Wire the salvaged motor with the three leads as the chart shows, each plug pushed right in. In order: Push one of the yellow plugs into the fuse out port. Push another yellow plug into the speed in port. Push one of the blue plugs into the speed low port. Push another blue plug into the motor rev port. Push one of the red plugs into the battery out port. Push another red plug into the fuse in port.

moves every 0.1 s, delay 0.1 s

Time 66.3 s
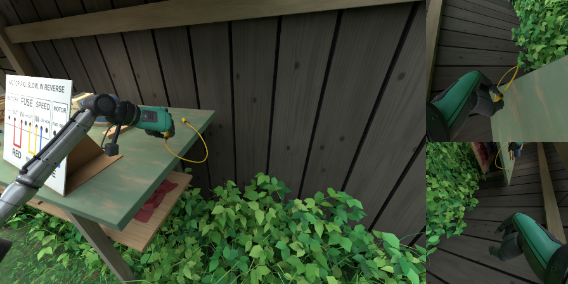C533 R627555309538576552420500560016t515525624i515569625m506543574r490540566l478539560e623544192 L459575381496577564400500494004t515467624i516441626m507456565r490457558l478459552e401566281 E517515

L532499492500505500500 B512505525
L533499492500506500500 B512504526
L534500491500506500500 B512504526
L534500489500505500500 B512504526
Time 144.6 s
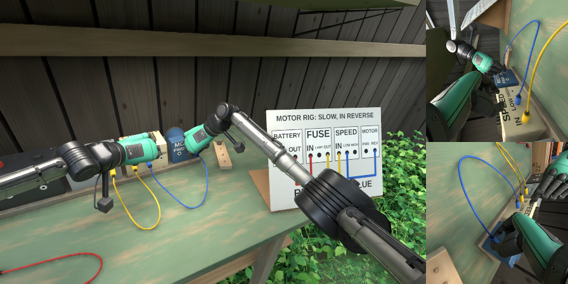C531 R492599393491578562415526455002t516534624i516558624m507545563r490543556l478541551e557564306 L458586367484556582405514472011t515471624i515434626m506456574r490459566l478461560e396552253 E482521

R498499506
R497498507
R497499508
R496499509
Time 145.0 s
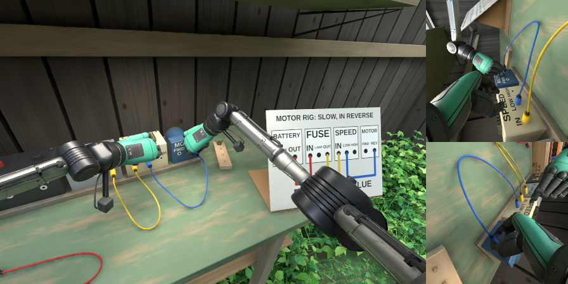C531 R491599394491578561415526455002t517534624i517558624m507545563r490543556l478542551e555563307 L458586367484556582405514472011t515471624i515434626m506456574r490459566l478461560e396552253 E482521

hold
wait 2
R500500504t500522491i503479491 Lt500504501i500497500
R501500503t500506498i501494498 L500501499
Rt500499500i499500500 L500500490498495499500t500503500
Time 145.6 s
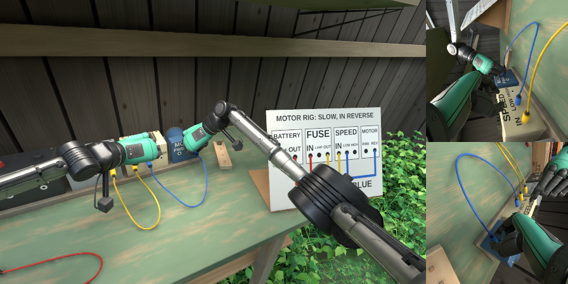C531 R491599395491578562415526455002t518534624i519559625m507545563r490543556l478541551e554562307 L458586367484556582405514472013t515473625i515433626m506456574r490459566l478461560e396552253 E482521

R501500501t499498500i499501500 L498498479496489499500
R501500500t499498500i499501500 L496497469494483499500
R502498499t499498500i499501499 L494497464494479498500
R503489497t499493500i499506500m500499502r500499502l500499501 L492500462494476498500
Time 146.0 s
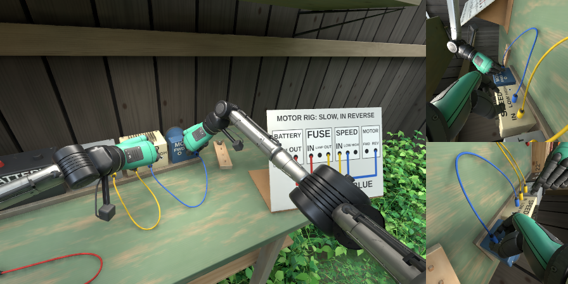C531 R491599395491578562414526455006t517532624i517562625m507545563r490543556l478541551e555562307 L457585357472561574411514455016t515475624i515431626m506456574r490459566l478461560e393560246 E482521

R503480493500499500500t499493500i499508500m500499506r500498504l500499503 L489503462493475498500
R498477485499495501500t499495500i499507500m499499508r500497505 L488505463492475498500
R492481476498490503500t499498500i499502500m499499507r500499506l501499505 L487507463492475498500
R484488465497484505500m500500505 L486508464492475498500
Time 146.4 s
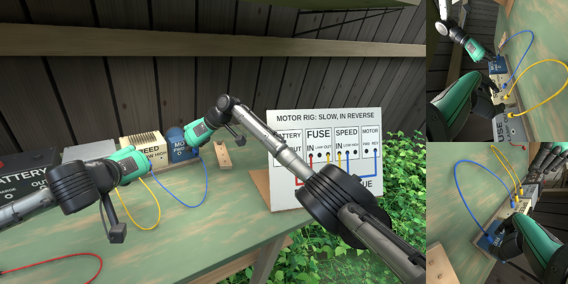C531 R491592392489578562416525453015t516526624i516569625m507543568r490541560l478540553e557562307 L452587343454568558429512430016t515475624i515431626m506456574r490459566l478461560e392563243 E482521

R478493458496479506500m500500502r500500504l500500503 L486509464492475499500e502503501
R475496454495476506500m500501502l500500502 L486508466492476499500
R474496453495476506500r500500502l500500502 L488507470493478499500
R473498452494476507500r500500501 L490507475494483499500
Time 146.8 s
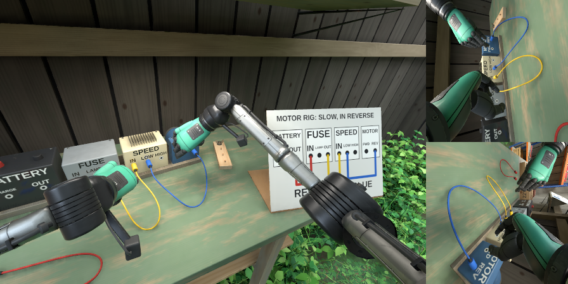C531 R482589376467579552430517431016t516525624i515569625m506543573r490540565l478540558e559566305 L445590328441574532458506410016t515475624i515431626m506456574r490459566l478461560e393565243 E482521

R473498453494476507500m500500501 L493505482495487499500
R475498457495477506500l501499501 L496503490
R478497463496480505500
R483498471496484504500
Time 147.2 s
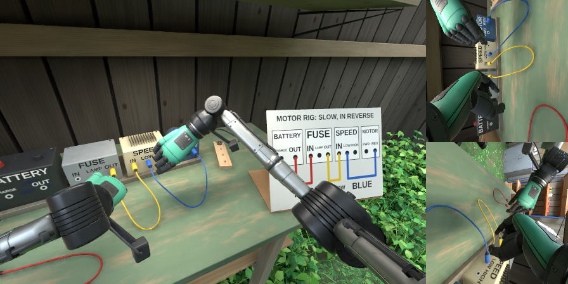C531 R469587354444577530459505409016t516525624i515569625m506543574r490540566l479539560e554570304 L441593320438577516475500403016t515475624i515431626m506456574r490459566l478461560e394567243 E482521

R488498479497489503500
R494499489498494502500 L500500500500499500500
hold
hold
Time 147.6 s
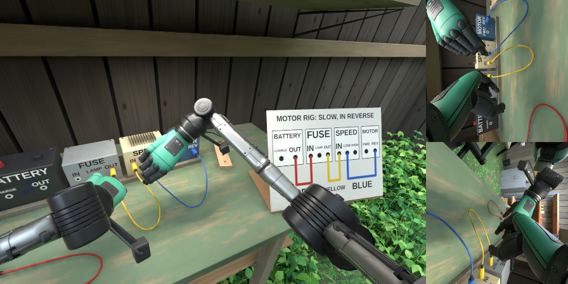C531 R465587346438576519471501404016t516525624i515569625m506543574r490540566l479539560e552571303 L441593320438577516476500403016t515475624i515431626m506456574r490459566l478461560e394567243 E482521

hold
hold
B501500508
B502500523
B502500540
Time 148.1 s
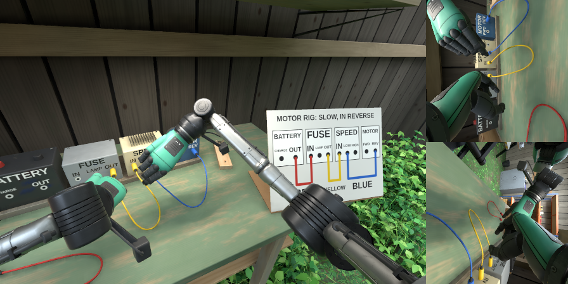C531 R465587347438576519471501404016t516525624i515569625m506543574r490540566l479539560e551571303 L441593320438577515476500403016t515475624i515431626m506456574r490459566l478461560e394567243 E482521

B503500553
B504499563
L500499499 B505499570
B505499573
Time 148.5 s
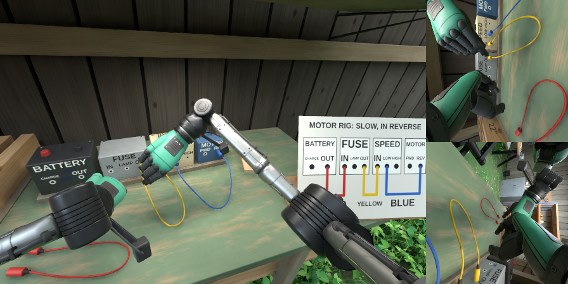C531 R465587347438576519471501404016t516525624i515569625m506543574r490540566l479539560e552571304 L441593320438577515476500403016t515475624i515431626m506456574r490459566l478461560e394567243 E482521

B505500571
B504500564
B504500553
B503499538
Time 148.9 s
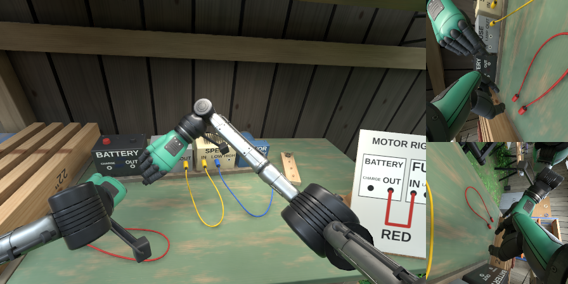C531 R465587347438576519471500404016t516525624i515569625m506543574r490540566l479539560e552571303 L442593320438577515476500403016t515475624i515431626m506456574r490459566l478461560e394567243 E482521

B501500522
hold
hold
hold
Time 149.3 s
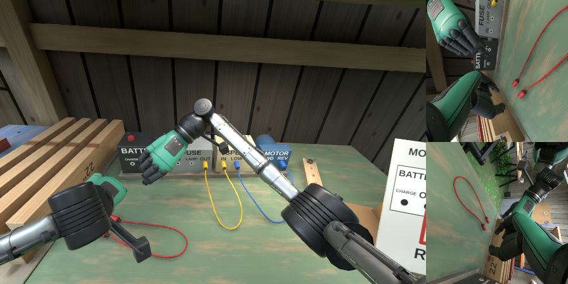C531 R465587347438576519471501404016t516525624i515569625m506543574r490540566l479539560e551571303 L441593319438577515476500403016t515475624i515431626m506456574r490459566l478461560e394567243 E482521

R500500500
hold
hold
hold
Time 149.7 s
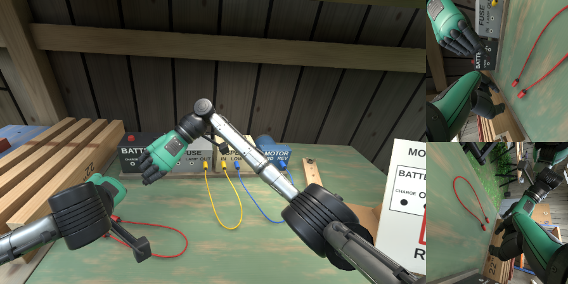C531 R465587347438576519471501404016t516525624i515569625m506543574r490540566l479539560e551571303 L441593320438577515476500403016t515475624i515431626m506456574r490459566l478461560e394567243 E482521

L500512500
L500524501500501500500
L500532502
L500532502500501500500
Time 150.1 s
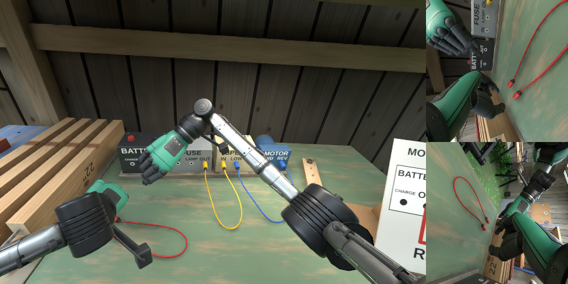C531 R465587347438576519471501404016t516525624i515569625m506543574r490540566l479539560e551571303 L441599320438577516475500403016t515475624i515431626m506456574r490459566l478461560e394569242 E482521

L500528501
L500521500
L500517500
L500515500
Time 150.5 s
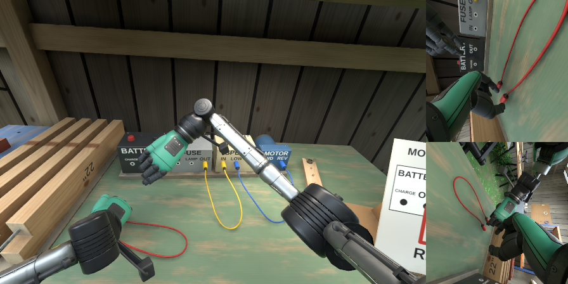C531 R465587347438576519471501404016t516525624i515569625m506543574r490540566l479539560e551571303 L441610321438577516475500403016t515475624i515431626m506456574r490459566l478461560e395574240 E482521

L500509499
hold
L500502499
hold
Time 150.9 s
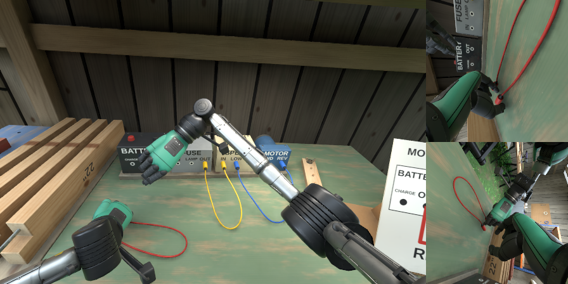C531 R465587347438576519471501404016t516525624i515569625m506543574r490540566l479539560e551571303 L442612321438577516475500403016t515475624i515431626m506456574r490459566l478461560e396574239 E482521

Lt500497500i500503500
L499501499t500495500i500506500
hold
Lt500495500i501507499
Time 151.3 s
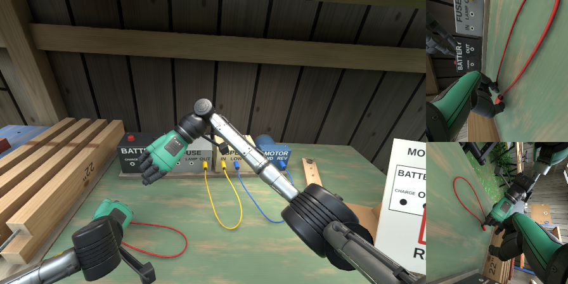C531 R465587347438576519471501404016t516525624i515569625m506543574r490540566l479539560e551571303 L441612321438577517475501403012t515472624i515433626m506456574r490459566l478461560e395574239 E482521

L499500499t500496500i501508499
Lt500496500
Lt500496500i501506500
Lt500498500i501506500
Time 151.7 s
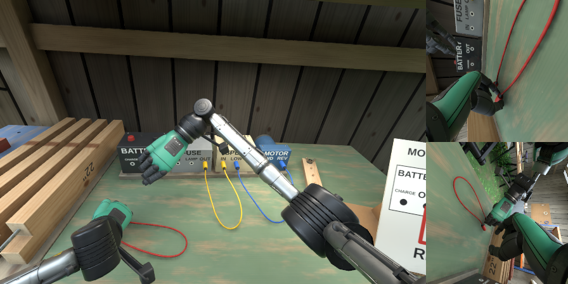C531 R465587347438576519471501404016t516525624i515569625m506543574r490540566l479539560e551571303 L441612320438577516475500403005t515467625i515439626m506456574r490459566l478461560e395574239 E482521

Lt501496498i501505498
Lt501491497i502510496m500500497r500500497l501500497
Lt502486495i503514494
Lt501487496m500500497r500500497
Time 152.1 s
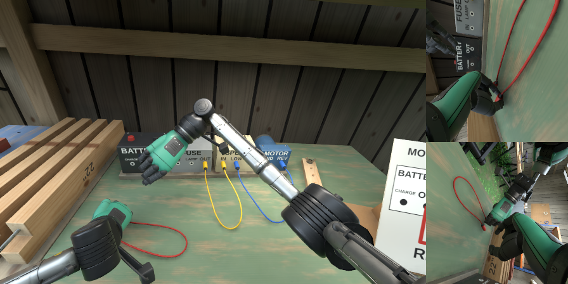C531 R465587347438576519471501404016t516525624i515569625m506543574r490540566l479539560e551571303 L441612320438577516475500403003t515466624i516440625m506456572r490459564l479461558e395574239 E482521

Lm500500497r500500497l501500497
Lm500500497
Li501513496m500500497r500500497
Lm500500497r500500497l500500498
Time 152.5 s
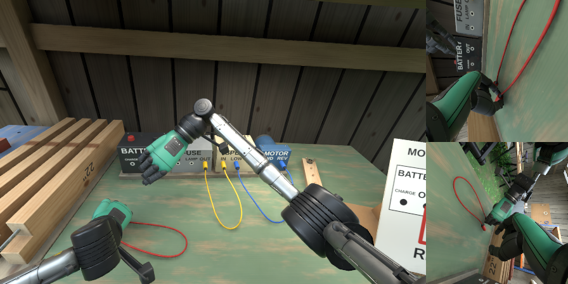C531 R465587347438576519471501404016t516525624i515569625m506543574r490540566l479539560e551571303 L441612320438577516475500403003t515466624i516441625m506456569r490460561l479461555e395574239 E482521

L500499499
L499491499t502487496m500500497r500499497l500499498
R499500499 L498483497499500501500t502489497i502511496m500500497
R492504493500503500500 L494482489495500502500t501493498i501506498l500499499
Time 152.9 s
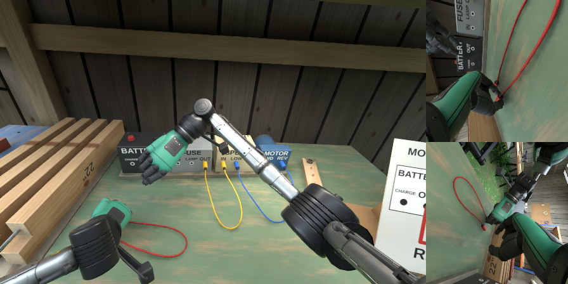C531 R465587346438576519471501404016t516525624i515569625m506543574r490540566l479539560e551571303 L441609320438577516475500403003t515466624i516441625m507456565r490459557l479460552e395573239 E482521

R483510485500506500500 L489487479491499502500t501495499i501505499r499498499l500499499
R474516478500510500500 L483492469487498503500l500499500
R468519473500512500500 L479495463484498504500t501493498i501507497r500499500
R468519472499512500500 L479497464485498504500t500492498i501509497
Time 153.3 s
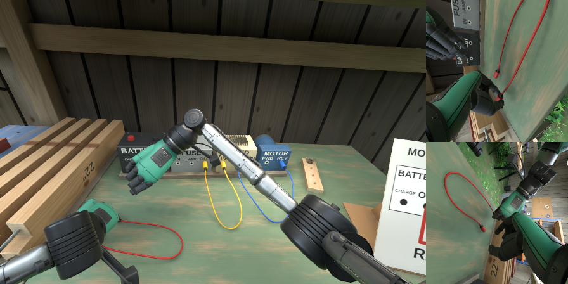C531 R455593339442577527459501409016t516525624i515569625m506543574r490540566l479539560e551578300 L434606308434575502477482404004t516467624i516440626m507456564r490457557l478459552e391570235 E482521

R472516475500510501500 L482498469487499503500t500490497i501510497r500500499l500500499e489489488
R479513481500508501500 L486499476489499502500t501489496i502511496m500499499
R485509487500506501500 L490499483492499502500t501487496i502513496r500499499
R492504493 L495499491495499501500t501489497i502511496
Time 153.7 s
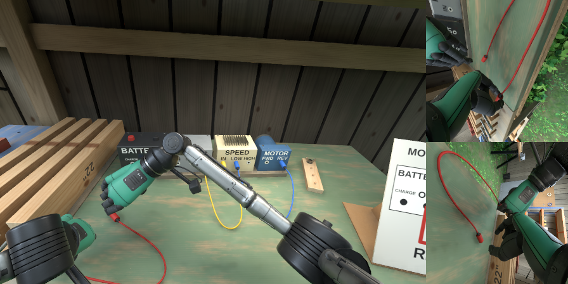C531 R446599331445576533449500414016t516525624i515569625m506543574r490540566l479539560e550583296 L428605297431572491479468408003t515466624i516441625m507455563r490457556l478459551e387566231 E482521

R497501497500501500500 Lt501494498i501506498l500499500
Lt500495499i501505498m500500501r500500501l500500501
Lm500501502l501500501
Lr500501501
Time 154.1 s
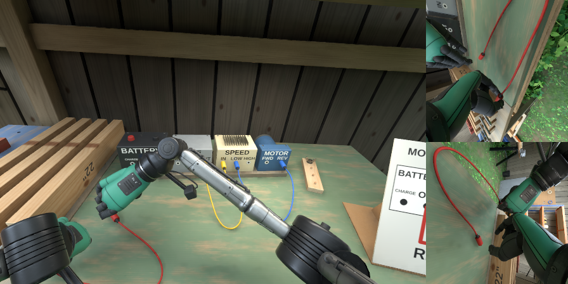C531 R445599330445577534448500415016t516525624i515569625m506543574r490540566l479539560e549583296 L428605296431572489479466408004t515467624i516440625m507455563r490457556l478458551e387566231 E482521

Ll501500501
R500501500500501500500
R498506501500506500500
R495512502500511500500
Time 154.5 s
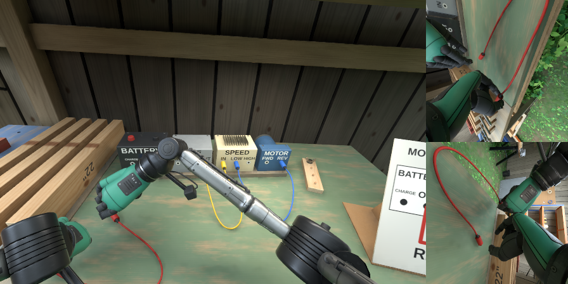C531 R445600331446577535447500415016t516525624i515569625m506543574r490540566l479539560e549583296 L428605296431572489479466408004t515467624i516440625m507456565r490458557l479459552e387566231 E482521

R493516502500514500500
R493518502499514500500
R496517502500510501500
R498516501500505501500
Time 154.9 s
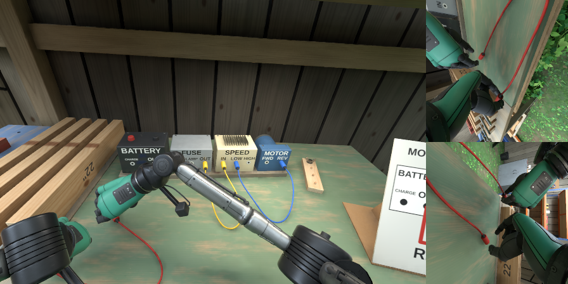C531 R443607332453577543432500427016t516525624i515569625m506543574r490540566l479539560e550587293 L428605296431572489479466408004t515467624i516440625m507456565r490458557l479459552e387566231 E482521

R500515500500502500500
R500514499
R500508499
hold
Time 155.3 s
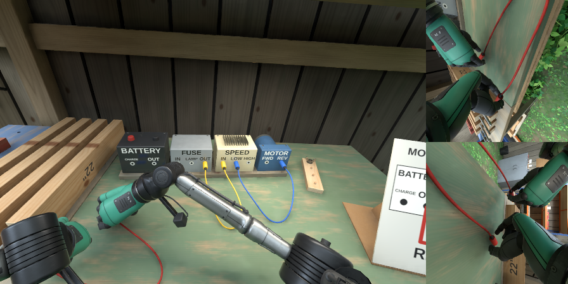C531 R442613332454577545430500429016t516525624i515569625m506543574r490540566l479539560e551590290 L428605296431572489479466408004t515467624i516440625m507456565r490458557l479459552e387566231 E482521

R500500500
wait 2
R500501500
R500502500
R500503500
R500504500
